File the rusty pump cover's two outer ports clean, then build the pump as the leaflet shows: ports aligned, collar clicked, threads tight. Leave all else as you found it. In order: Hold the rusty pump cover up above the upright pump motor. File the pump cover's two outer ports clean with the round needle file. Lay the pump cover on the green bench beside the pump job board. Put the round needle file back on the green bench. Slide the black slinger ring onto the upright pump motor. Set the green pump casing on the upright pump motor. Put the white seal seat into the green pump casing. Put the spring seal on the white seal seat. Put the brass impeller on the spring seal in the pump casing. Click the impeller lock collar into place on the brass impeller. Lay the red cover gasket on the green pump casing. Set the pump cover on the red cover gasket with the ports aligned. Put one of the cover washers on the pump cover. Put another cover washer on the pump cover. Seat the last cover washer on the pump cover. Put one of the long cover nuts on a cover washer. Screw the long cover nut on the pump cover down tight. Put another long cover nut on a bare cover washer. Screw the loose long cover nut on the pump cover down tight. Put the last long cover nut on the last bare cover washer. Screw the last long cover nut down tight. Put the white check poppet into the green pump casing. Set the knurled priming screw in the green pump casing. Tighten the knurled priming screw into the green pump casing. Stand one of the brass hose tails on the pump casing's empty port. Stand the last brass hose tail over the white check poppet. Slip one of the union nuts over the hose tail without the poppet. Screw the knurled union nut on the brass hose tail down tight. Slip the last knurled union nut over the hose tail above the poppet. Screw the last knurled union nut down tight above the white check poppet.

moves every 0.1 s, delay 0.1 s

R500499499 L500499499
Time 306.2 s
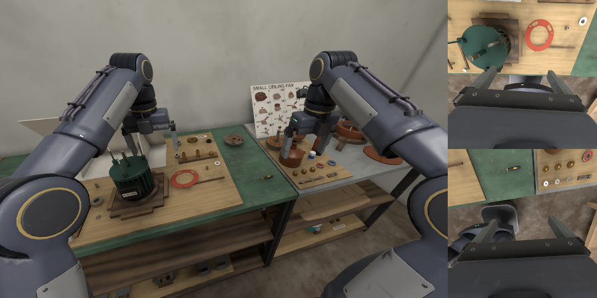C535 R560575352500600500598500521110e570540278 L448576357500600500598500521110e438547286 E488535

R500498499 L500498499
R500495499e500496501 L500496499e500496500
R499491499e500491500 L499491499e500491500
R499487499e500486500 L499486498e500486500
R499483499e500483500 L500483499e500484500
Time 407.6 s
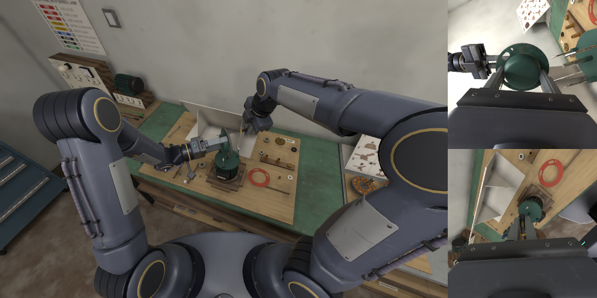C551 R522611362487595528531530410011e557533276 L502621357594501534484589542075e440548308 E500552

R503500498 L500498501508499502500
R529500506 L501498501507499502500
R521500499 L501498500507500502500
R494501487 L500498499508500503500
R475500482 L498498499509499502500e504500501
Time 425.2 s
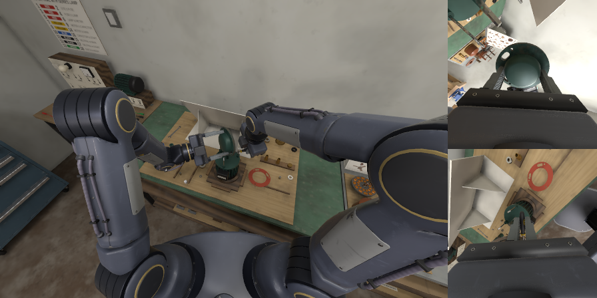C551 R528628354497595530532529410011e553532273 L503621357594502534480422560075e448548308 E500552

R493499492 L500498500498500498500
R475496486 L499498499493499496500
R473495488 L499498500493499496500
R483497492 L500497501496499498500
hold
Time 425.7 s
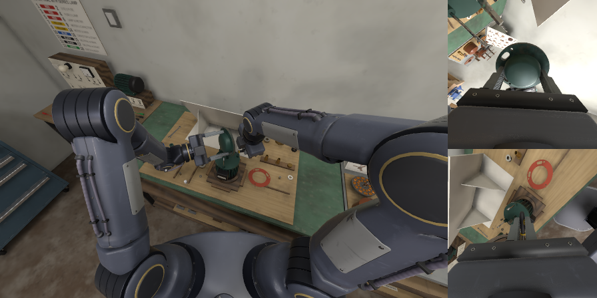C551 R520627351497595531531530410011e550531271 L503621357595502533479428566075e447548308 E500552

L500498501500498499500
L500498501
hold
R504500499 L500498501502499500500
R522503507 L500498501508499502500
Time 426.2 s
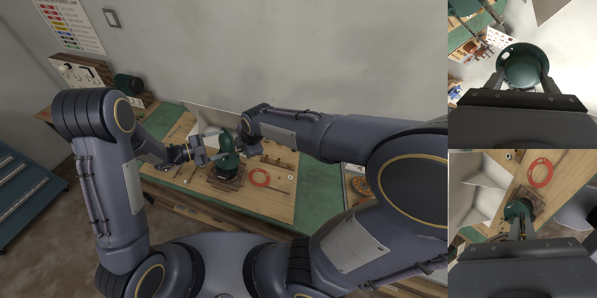C551 R521627351496595531531530410011e550531271 L503621357594501533478428566075e447548308 E500552

R537505514 L499498501512499504500
R521503505 L499498500506500502500
R493499492 L500498499497500498500
R476495486 L499497499493499496500
R478495489 L499497500492498496500e502500501
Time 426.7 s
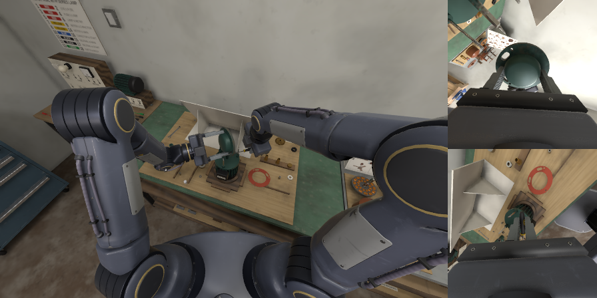C551 R523627352497595531531530410011e552531271 L503621357594501533479426564075e447548308 E500552

R506496501 L499498501492499497500
R530497510 L501498501492499496500
R521497503 L502499501492499496500
R495496492 L501498499492499496500
R475495487 L498498499492499497500
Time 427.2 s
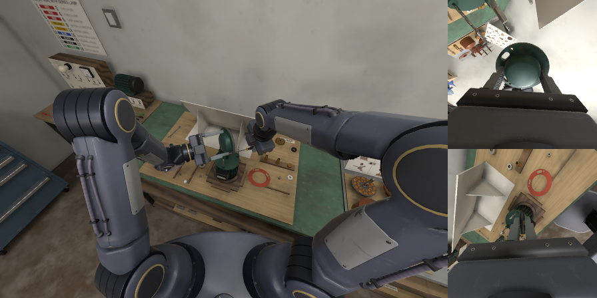C551 R528626352496595531531530410011e554531270 L503622357594502533475437574075e446548308 E500552

R476494490 L498498500492499497500
R504495502 L499498501492499496500
R531496511 L500498501492499496500
R522497504 L501498500492499496500
R493496492 L501498499492499496500
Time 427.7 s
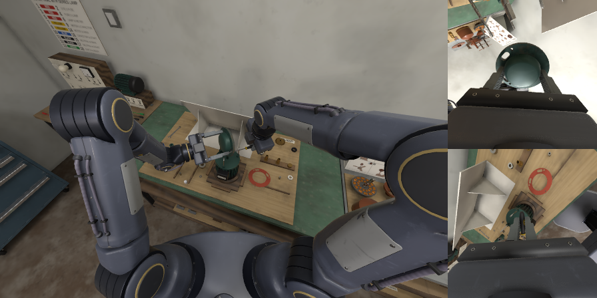C551 R530624353496595530531530410011e556531270 L503622357594502534471451582075e445548308 E500552

R474495488 L499498499492499496500
R476495491 L499498500492499496500
R504496503 L500498500492499497500
R530496511 L500498500492499497500
R521496505 L501498499491499496500
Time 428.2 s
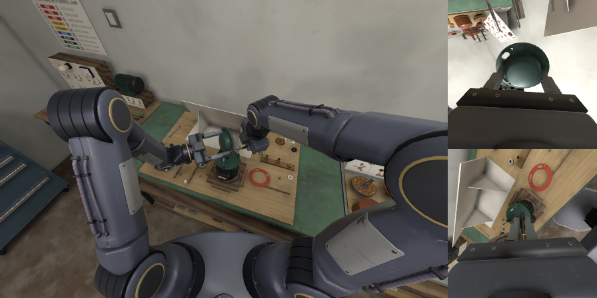C551 R529622353497595530532529410011e556531270 L503622358594502534468466589075e445548308 E500552

R492496493 L501498499491500496500
R474495489 L499498499492500496500
R475495492 L498498500492499496500e502500500
R504496503 L499498500492499497500
R530497511 L501498500492499497500
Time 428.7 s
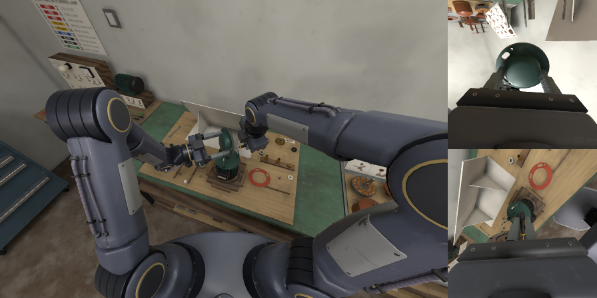C551 R524619352497595530532529410011e555531269 L503621358594502534467483593075e445548308 E500552

R521496506 L502498500492499496500
R492496495 L501498499492500496500
R473496490 L498498499492500497500
R475495492 L498498499492499497500
R504496503 L500498500492499496500
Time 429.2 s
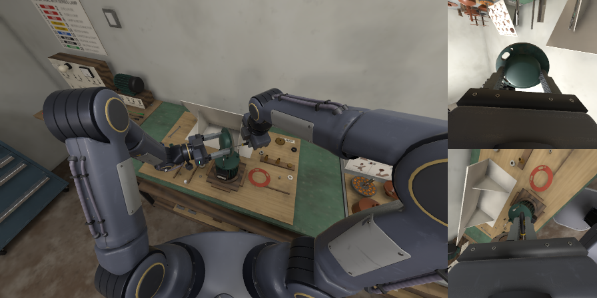C551 R522618352497595530532530410011e555531269 L503621358594502534466499594075e444547308 E500552

R530497512 L501498500492500496500
R521497507 L501498500491500496500
R492497495 L501498499492500496500
R473496490 L499498498492499496500
R475496493 L499498499492499496500
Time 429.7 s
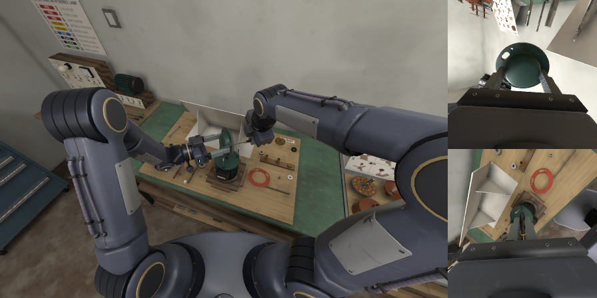C551 R524616354497595530531530410011e555531269 L503621357594502534466516593075e443548308 E500552

R504496505 L500498500492499497500
R530497513 L501498500492500497500
R520498507 L501498499491500496500
R492497496 L500498499491500496500
R473496491e485499498 L499498499492499496500
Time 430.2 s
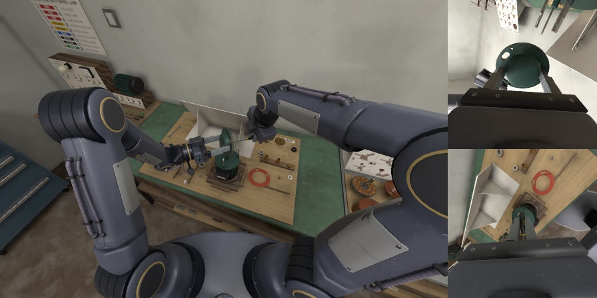C551 R527615356496595530532530410011e555531270 L503621357594502534467533589075e442548308 E500552

R475496493 L499498499492499497500
R504497505 L500499499492499497500
R530498514 L501499500492499496500e503500501
R520498508 L501499500492500496500
R492498496 L501498499492500497500
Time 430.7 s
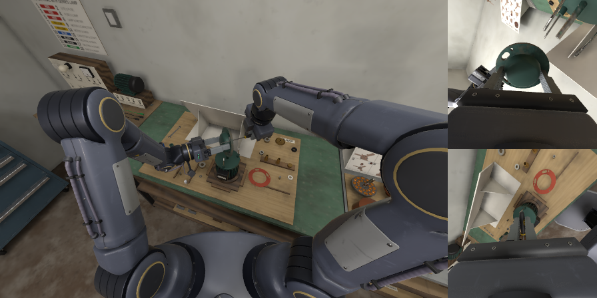C551 R527613358496595530532530410011e554531271 L503621358594502535469549582075e442548308 E500552

R473497491 L499498498492500497500
R471497492 L499498498492500496500
R482498495 L500498500495500497500
R493498498
L501498500500499500500
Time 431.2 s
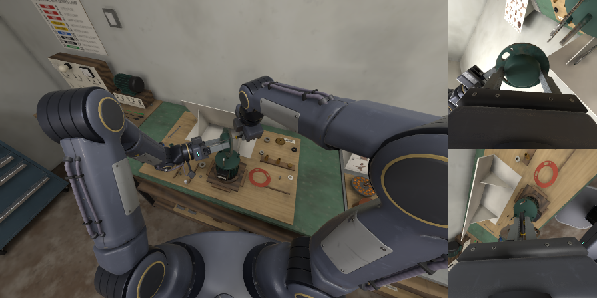C551 R518612357497595530532530410011e550531271 L503621358594502534471557577075e442548308 E500552

hold
hold
R522500507 L500499499497500498500
R539500514 L500499499493500497500
R524499508 L501498499491500496500
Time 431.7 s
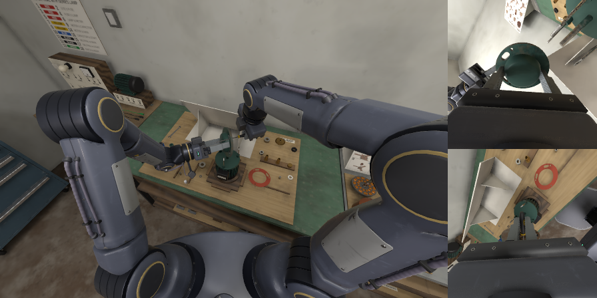C551 R528613360496595530531530410011e553531272 L503621358594503534472563572075e441548308 E500552

R493498496 L500498499492500496500
R473498490 L499498498492499496500
R474498494 L499498499491499497500
R503498505 L500498500491499497500
R530499514 L501498500492499496500
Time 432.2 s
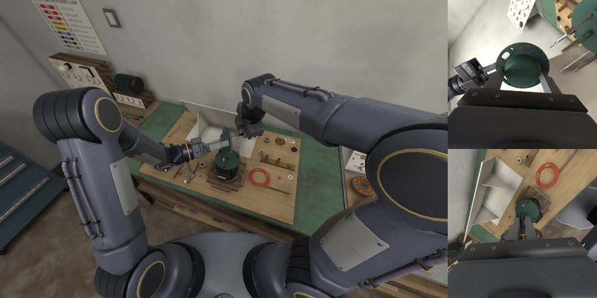C551 R522612360497595530532530410011e551531273 L503621358594503535475574563075e441547307 E500552

R519500508 L501498500492499496500
R491500496 L501498499491500496500
R473498491 L499498499491500496500
R475498494 L499498500492499496500
R502499505 L500498500492499497500
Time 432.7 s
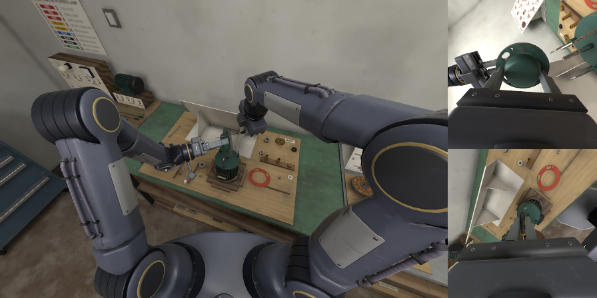C551 R520611361497595531531530410011e549532274 L503621357594502534480584550075e440548308 E500552

R528500514 L501498500491499497500
R520501508 L501498500491500496500
R492500496 L500498499492500496500
R473499490 L499498499492500496500e502500501
R473499493 L499497499492499496500
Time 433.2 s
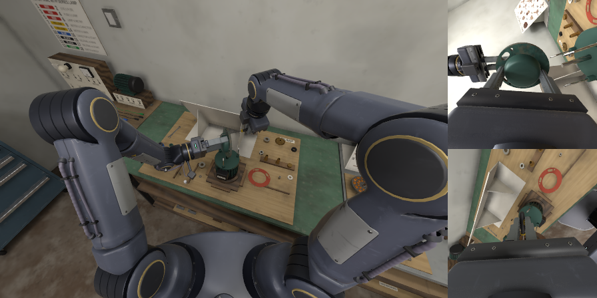C551 R521612363497595530531530410011e549532275 L503621357594503534484592536075e439548307 E500552

R502500505 L500498500492499497500
R529501514 L501498500491499497500
R520501508 L502498500491500496500
R491501496 L501498499492500496500
R472500491 L499498499492500496500
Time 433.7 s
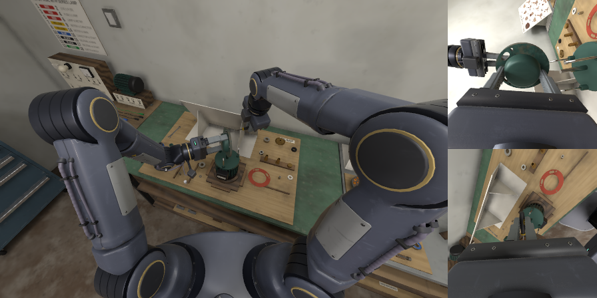C551 R523612366496595530531530410011e548533277 L503621357594503534489597521075e439548307 E500552

R474499494 L499498499492499496500
R503500505 L500498500492499497500
R529501513 L501498500491499497500
R519502507 L501498500492500497500
R491502496 L500499499492500496500
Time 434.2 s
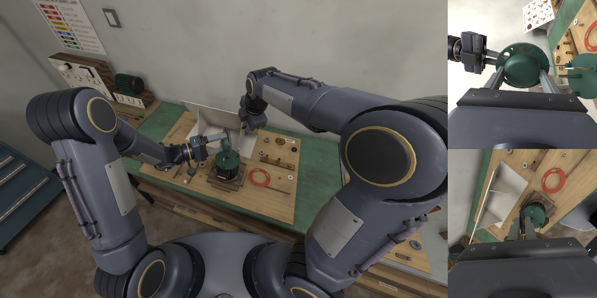C551 R525613369496595530531530410011e548533279 L503621358594503534494600505075e438547307 E500552

R472500490 L498498499492500496500
R474500493 L499498499491499496500
R503501505 L500498500491499496500
R529502513 L501498500492499496500
R520503507 L502498500492500497500
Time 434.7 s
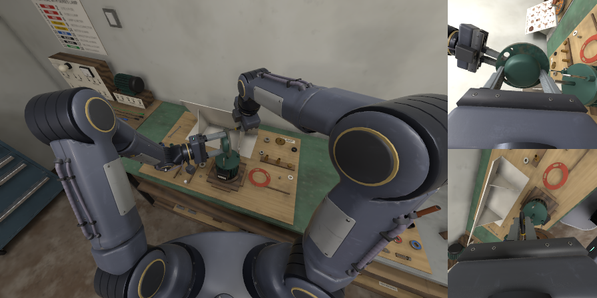C551 R524614371496595530531529410011e546534281 L503621357594503534501599488075e438548307 E500552

R492502495 L501498499492500497500
R473501490 L499497499492499496500
R475501494 L499498500492499496500e503500502
R503502505 L500498500492500496500
R529503513 L501498500491500496500
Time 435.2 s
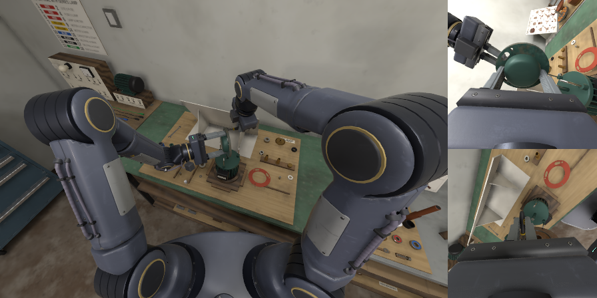C551 R518615370497595530532530410011e544534282 L503622357594503534506596474075e438548307 E500552

R519503506 L502498500491499497500
R491503494 L501498499492499497500
R473502489 L499498499492499496500
R475501493 L499498500492500496500
R503502504 L500498500492500496500
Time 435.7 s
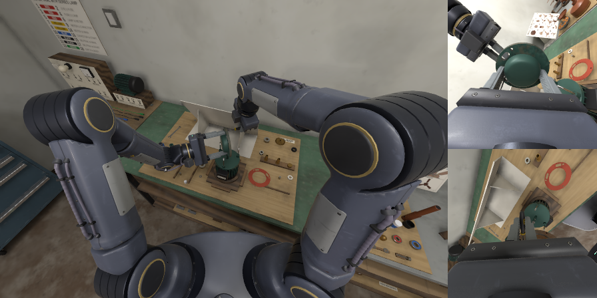C551 R516617371497595531531530410011e542535283 L503621357594503534512591459075e437548307 E500552

R529503512 L501498500492499497500
R520504506 L501499500492499497500
R492503494 L501498499492500496500
R473502489e483501496 L499498499492500496500
R471502491 L499498499492499497500
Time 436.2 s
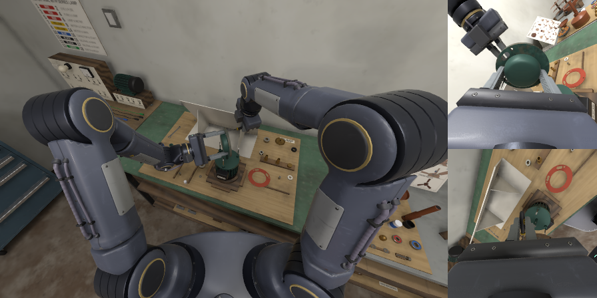C551 R518618372496595530532529410011e542535284 L503621357594503534517582445075e437548307 E500552

R482501494
R493500496 L501498500499500499500
hold
hold
R518497514
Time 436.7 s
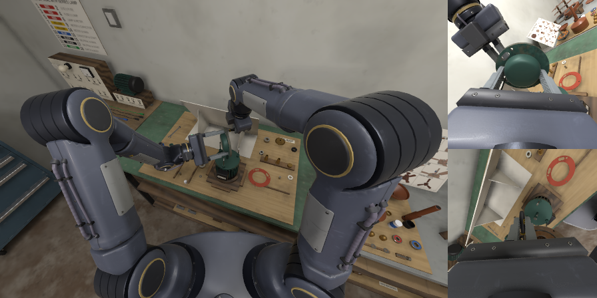C551 R513619371497595530532530410011e539535284 L503621357594503534518579442075e436548307 E500552

R532495526
R517496519
R489498501
R472498490
R475499490
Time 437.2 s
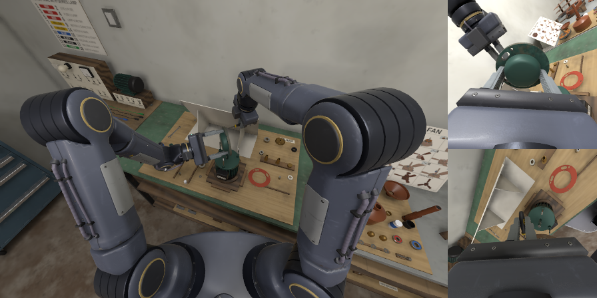C551 R515618376497595530533529410011e539537288 L502621358594503535519579442075e436548307 E500552

R504498502
R530498512
R519498508
R491498497
R473498490
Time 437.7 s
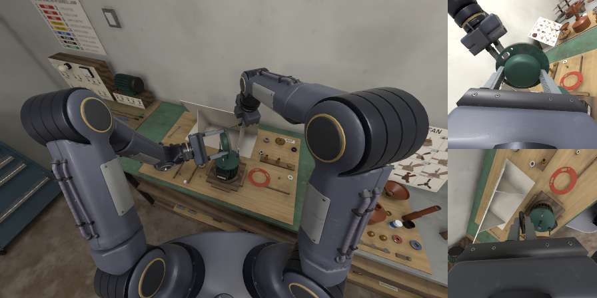C551 R518618378497596529533529410011e540537288 L502621358594503535519579442075e436548306 E500552

R472499489
R481499492
hold
hold
hold
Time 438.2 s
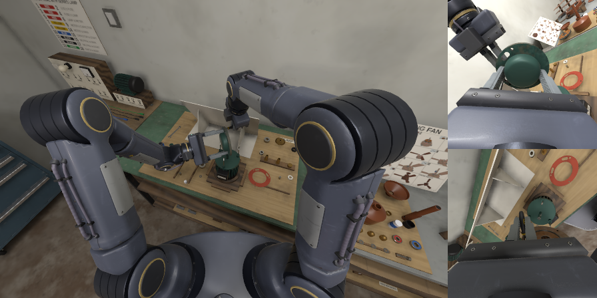C551 R512618375497595530533529410011e537537287 L502621358594503535519579442075e436548307 E500552

R521498507
R538498513
R522498508
R491498497
R473499490
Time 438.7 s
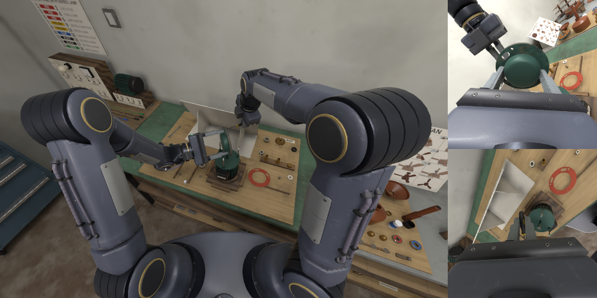C551 R519618377496595530533529410011e540537288 L502621358594503535519579442075e436548307 E500552

R476499490
R504500501
R530500511
R520500508
R491500497
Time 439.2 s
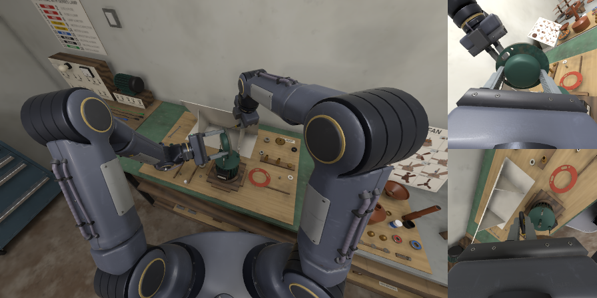C551 R521619378496595530533529410011e541537288 L502621358594503535518579442075e436548307 E500552

R473499489
R475499489
R505500501
R531501512
R521500508
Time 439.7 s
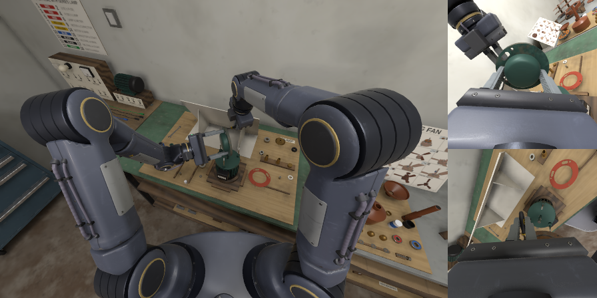C551 R520619378497595530533529410011e541537289 L503621358594503534518579442075e437548307 E500552

R491499497
R473499490
R475500490
R505500501
R531500511
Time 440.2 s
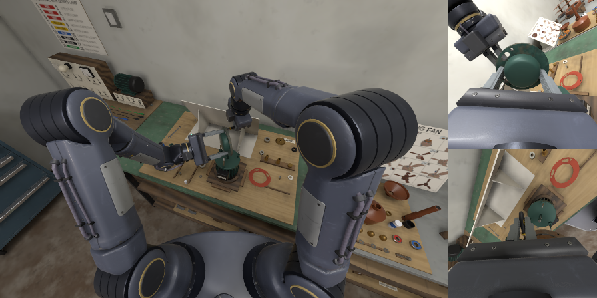C551 R515620376497595530533529410011e539537288 L503621358594503535519580442075e437548307 E500552

R520500508
R491499497
R473499490
R476500490
R506500501
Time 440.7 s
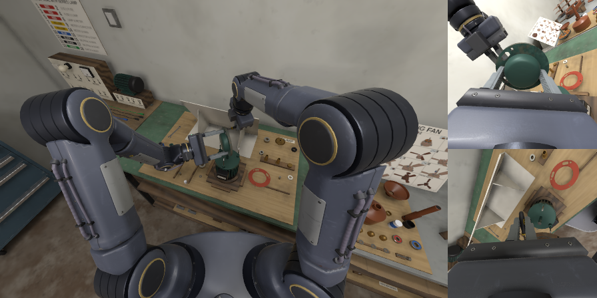C551 R513620376497595530533529410011e538537288 L503621358594503535519579442075e437548307 E500552

R531500511
R520499508
R492498497
R473497489
R477497489
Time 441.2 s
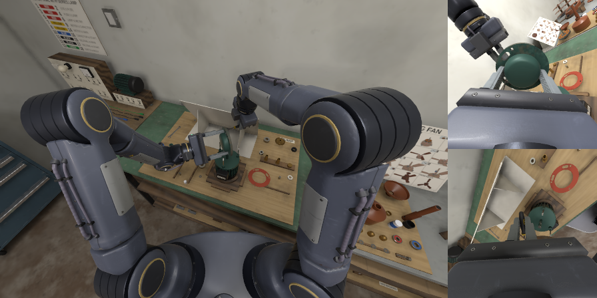C551 R516620377497595530533529410011e539537288 L502621358594503535519580442075e436548307 E500552

R505498500
R531499511
R521498508
R491497497
R473497489
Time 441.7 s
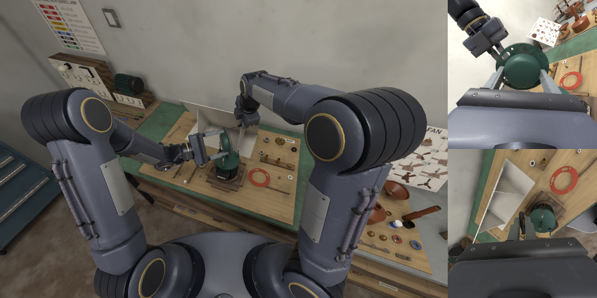C551 R518619378496595530533529410011e540537289 L502621358594503535518580442075e436548307 E500552

R473497487
R484498492
R494499496
hold
hold
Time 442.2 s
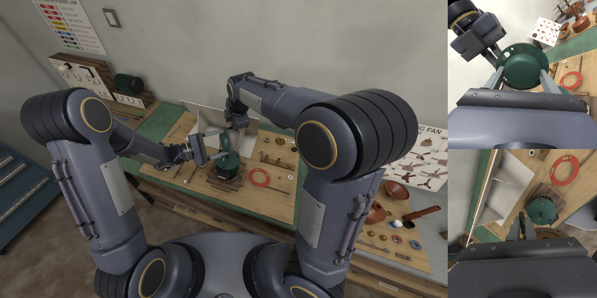C551 R512619375497595530532529410011e537537287 L503621358594503535519579442075e436548307 E500552

R521498507
R539498514
R523498509
R492498498
R473497489
